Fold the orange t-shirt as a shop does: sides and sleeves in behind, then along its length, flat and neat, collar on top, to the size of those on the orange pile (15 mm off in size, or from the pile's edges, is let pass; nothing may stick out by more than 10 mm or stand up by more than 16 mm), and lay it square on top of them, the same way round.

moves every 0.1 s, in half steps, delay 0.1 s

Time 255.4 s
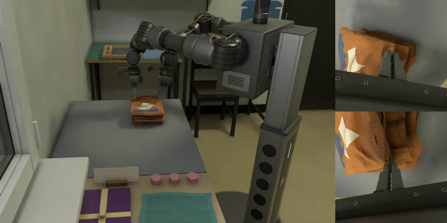C526 R493674639477595481488517598004e552583688 L461674635502598483490517598004e480581595

hold
hold
R502500500
hold
hold
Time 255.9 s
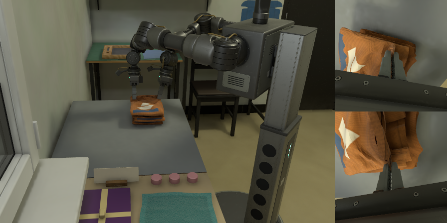C526 R493674639477595481488517598004e552583688 L461674635502599483490517598004e480581595

hold
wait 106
R499500504498500498500 L502500502
R499502506 L501502504
R500506510496500499500 L501504506498500500500
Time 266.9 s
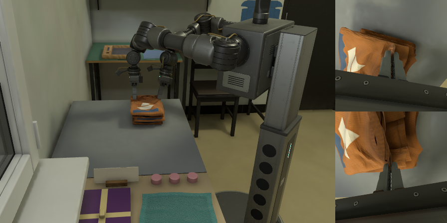C526 R493674639478596480488517598004e553584688 L461674636502599483490517598004e480581595

R500508512 L501506508
R500510514496500499500 L501510508496502499500
R500512512494498499500 L499514508
R500514510494498499500 L499514506
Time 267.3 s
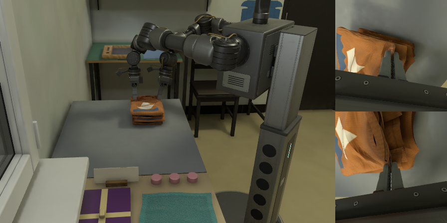C526 R493676642478595478488520597004e554585690 L461676637502598481491519598004e483583598

R501514508494500499500 L499514506498500500500
R499512504496500499500 L499512504
R500508502496500499500 L502510502498500500500
R500504500
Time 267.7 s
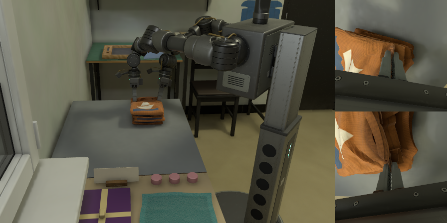C526 R493679643479594474488524596004e555588691 L461679638502598480491520597004e486587602

hold
hold
hold
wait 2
R502500502502500502504 L500500502500498500510
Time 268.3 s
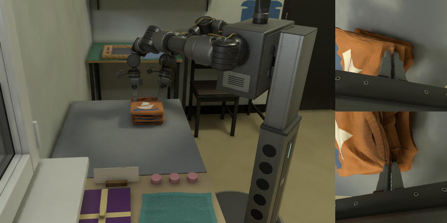C526 R493679643479594473488524596004e555588692 L461679638502598480491520597004e487587602

R501500504502500502512 L500500502500498502512
R499500506 L499500506
R498498510504500501520 L498500510502500500518
R498496512 L498498512
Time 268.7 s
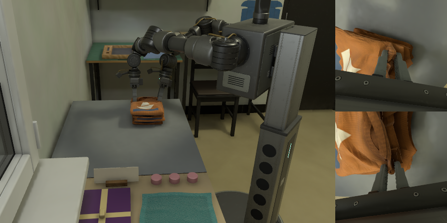C526 R493679644478594474487524596023e555588692 L461679639502598480490520597023e487587603

R498496512506500501510 L500496510504500501510
R498496512 L500496512506500501500
R500496510506502501504 L498496512506500501504
R501496508 L499496508504500501500
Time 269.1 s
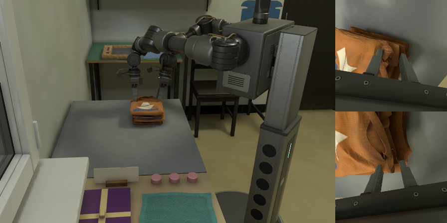C526 R492678646478595477487520597039e555587692 L461678642502599483490517598040e488587603

R499498506504500501500 L499496506504500501500
R499498504 L500496502504500501500
R500498500504500501500 L500498500504500501500
L500498500
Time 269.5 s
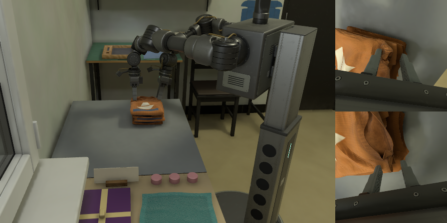C526 R492678648477595481488517598039e555586692 L461678643501599486490514598040e485585601

hold
hold
hold
R502492502 L500494502
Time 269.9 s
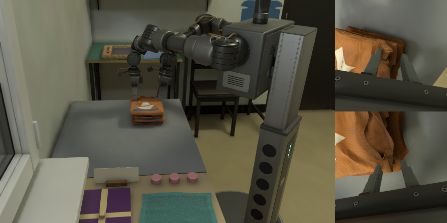C526 R492678648477596481488516598039e555586692 L461677643501599486490514599040e485585601

R504482503500500498500 L500486502502500498500
R506472503 L500474502
R508464503502502498500 L502466498504500499500
R510458500506502499500 L503460494506500501500
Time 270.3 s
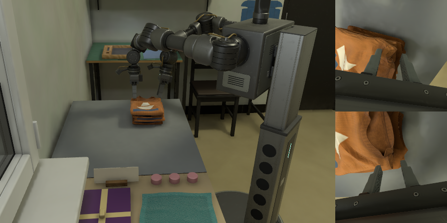C526 R493674648478596481488516598039e555583692 L460674643502599487490513599040e485583600

R511456496510502500500 L504456488508500501500
R509460491510500500500 L505460483508500501500
R508466489511500498500 L507466481508500499500
R508476489511500498500e489468478 L506474485508500499500
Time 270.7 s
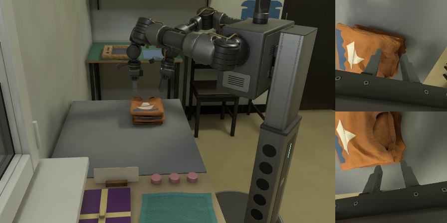C526 R496664647478597489489509599039e555574691 L462665640501600494490506599040e476574589

R505482493508500499500e493472483 L506482489506500499500
L503490494
hold
hold
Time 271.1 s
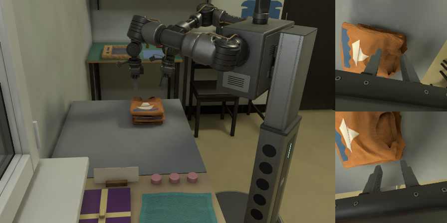C526 R496662646479597493489505599039e554571688 L462662639501600497490503599040e474572585

R500500500
R502500500500500500503
R507496507 L507500497
R516492517500502500505 L514502500500500502504
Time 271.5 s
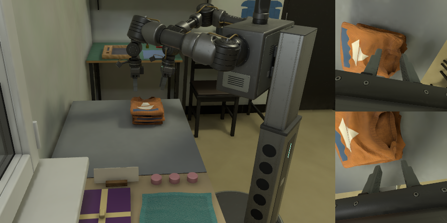C526 R496662646479597492489505599042e554571688 L462662639501600497490504599040e474572585

R526488530 L522504501498500502500e505494507
R534488542500500498505 L530508505498502502508
R538486553 L538512506498502500500
R540486557501500496500 L542518505498500500504
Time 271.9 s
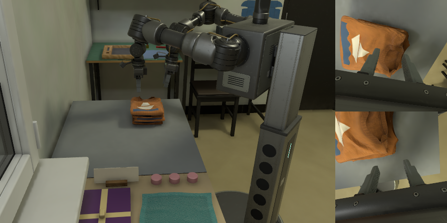C526 R502660653479598493490505599052e558569694 L467663639500600495491505599048e474571585

R538488557501500496500 L542526503496500499500
R534492552501500494503 L538532504
R524494540 L530532505
R516496527499500496500 L522524503
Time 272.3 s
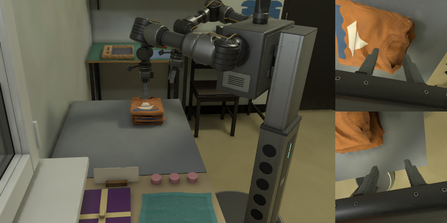C526 R510657665482598493490505599055e567566704 L476670640500600493491507599052e476576589

R508498513 L510512500
L504504499500500500503
hold
hold
hold
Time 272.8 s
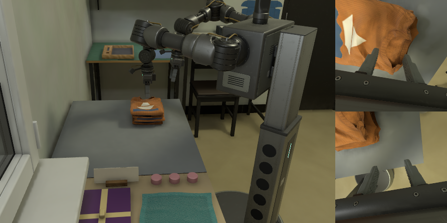C526 R511657667484598493490506599055e569566705 L478672640500600493491507599052e476577589

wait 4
L500500500
hold
hold
L500506500498500500500
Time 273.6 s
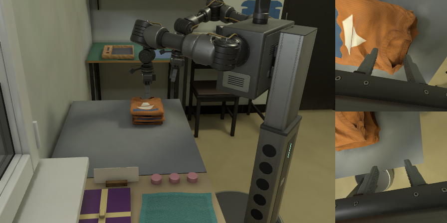C526 R511657667484598493490506599055e569566705 L478672640500600493491507599055e476577589

L500512500
L500518500498500500500
L500520500498500500500
L500524500496498499500
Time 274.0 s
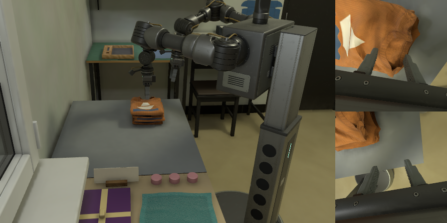C526 R511657667484598493490506599055e569566705 L478674640501600492491508599055e477579590

L500524500496498499500
L502520498
L500514500498500500500
L500506500498500500497
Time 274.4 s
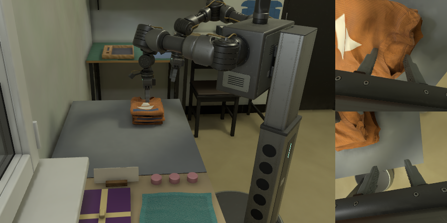C526 R511657667484598493490506599055e569566705 L478679640501599490490511599055e478583593

L500502500
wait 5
L500500500500500500503
hold
L500502498
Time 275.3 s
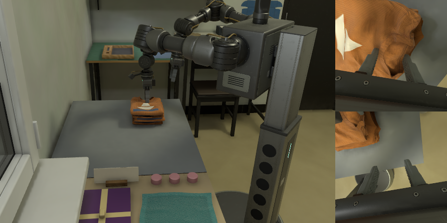C526 R511657667484598493490506599055e569566705 L478679640501599489490511599052e479583593

hold
L500502500500500500497
L500502500
hold
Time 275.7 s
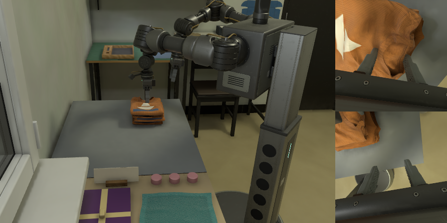C526 R511657667484598493490506599055e569566705 L478680640501599489490511599052e479584593

L500502500
L500504500
hold
L500502500
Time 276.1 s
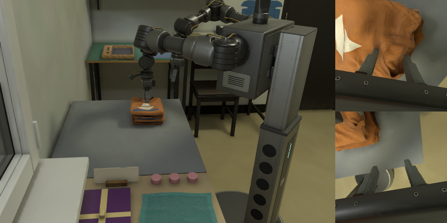C526 R511657667484598493490506599055e569566705 L478681640501599489490511599052e479584593

L499502504502500500503
L499502506
L499500508
L498500510
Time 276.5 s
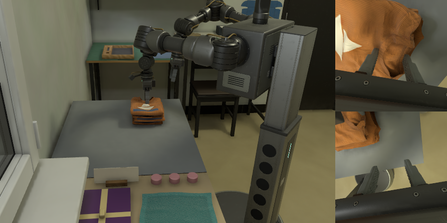C526 R511657667484598493490506599055e569566705 L477681641501599490490511599055e479584594

L498502510500500500497
L498502510
L499502508500500500509
L499502506
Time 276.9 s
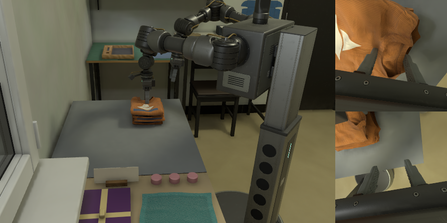C526 R511657667484598493490506599055e569566705 L477681643502599489490511599052e481585596

hold
hold
hold
hold
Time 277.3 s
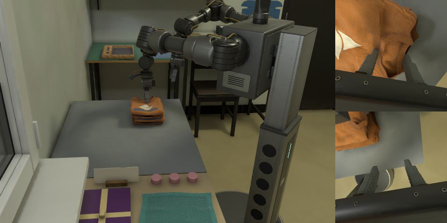C526 R511657667484598493490506599055e569566705 L477681643501599489490511599052e481585596

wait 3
L500502502
L499502504
L499500504
L499500506
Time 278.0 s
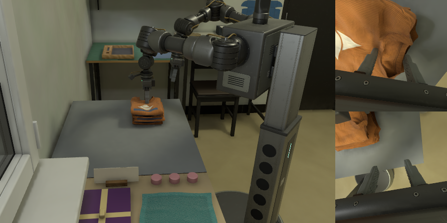C526 R511657667484598493490506599055e569566705 L477681644501599489490511599054e482585597

L499502506
L501502506
L499502504
hold
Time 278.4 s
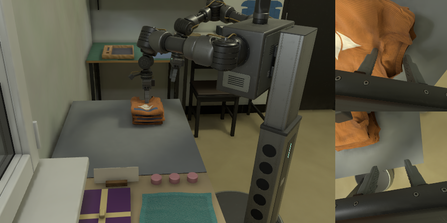C526 R511657667484598493490506599055e569566705 L477681645501599489490511599054e482585598

hold
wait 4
L500492502
L500480502
L500466502502502502500
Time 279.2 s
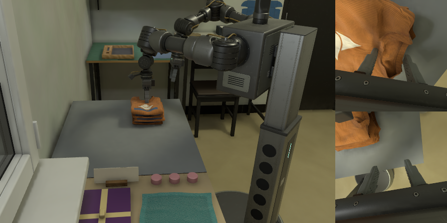C526 R511657667484598493490506599055e569566705 L477680645501599489490511599054e483584598

L498456500504502503500
L491450494506500501500
L483448489508500499503
L478450482508500499500
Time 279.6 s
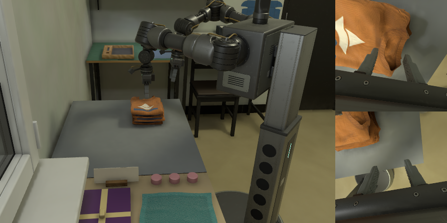C526 R511657667483598492490506599055e569566705 L476673645500600492490508599054e480579595

R500500500 L476452474508500501506
L475458468506500501500
L475464464504500499504e475464452
L475472464504500499500e479466454
